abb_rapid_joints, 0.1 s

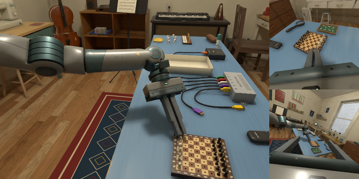R joints 23 6 -10 141 -128 76 -18, 526 -3 291, 55 84 -7, 83 -53 18, 128. L joints 61 35 -24 27 -91 80 -85, 808 432 34, 41 -66 -63, -85 -53 0, 6. Torso joints 647. Camera 748 -18 436, -15 85 -51, 99 17 -1
T_ROB_R: MoveAbsJ [22.6,5.5,-9.7,141.0,-128.1,76.5,-18.4], vmax, fine, tool0;
T_ROB_R: g_MoveTo 128.0;
T_ROB_L: MoveAbsJ [60.8,34.6,-24.3,27.0,-91.1,79.8,-85.0], vmax, fine, tool0;
T_ROB_L: g_MoveTo 6.4;
Set_torso [646.6];

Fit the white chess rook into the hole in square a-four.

T_ROB_R: MoveAbsJ [22.6,5.5,-9.7,140.9,-128.1,76.5,-18.4], vmax, fine, tool0;
T_ROB_L: MoveAbsJ [61.4,34.2,-24.5,25.5,-91.4,79.6,-85.7], vmax, fine, tool0;
T_ROB_L: g_MoveTo 0.0;
